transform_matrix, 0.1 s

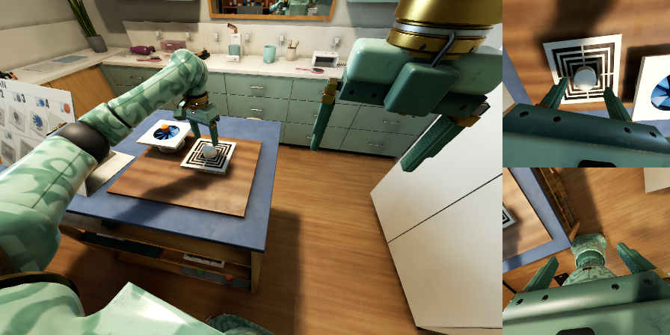R 411 -52 1108, 0 0 -100, 0 -100 0, 110. L 569 335 915, -1 -1 -100, 17 99 -1, 68. Base. Camera 190 29 1262, 64 24 -73, 35 -94 0
right matrix: 1.000 0.001 -0.002 0.411 0.001 -1.000 -0.001 -0.052 -0.002 0.001 -1.000 1.108; gripper: 0.110
left matrix: -0.986 0.167 -0.009 0.569 0.167 0.986 -0.014 0.335 0.007 -0.015 -1.000 0.915; gripper: 0.068
base: 0.000 0.000 0.000

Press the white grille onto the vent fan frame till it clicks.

right matrix: 1.000 0.001 -0.001 0.411 0.001 -1.000 0.000 -0.053 -0.001 0.000 -1.000 1.108
left matrix: -0.986 0.167 -0.008 0.568 0.167 0.986 -0.015 0.335 0.006 -0.016 -1.000 0.914
